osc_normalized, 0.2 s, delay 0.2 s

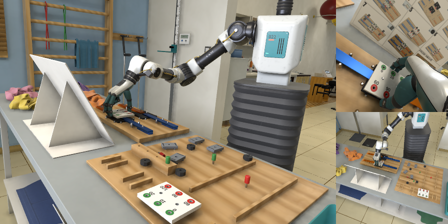R 491 -519 52, 0 1 -100, 94 -35 0, 75, tips 15 0 124, 24 90 125, 6 90 125, -10 43 56, -22 42 51. Base. Camera 1265 152 315, -85 -48 -24, -50 86 7

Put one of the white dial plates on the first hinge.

[0.000, 0.000, -0.002, 0.000, 0.000, 0.000, -0.25, 0.000, 0.000, 0.000, 0.000, 0.000, 0.000, 0.000, 0.000, 0.000, 0.000, 0.000, 0.000, 0.000, 0.000, 0.000, 0.000, 0.000, 0.000]
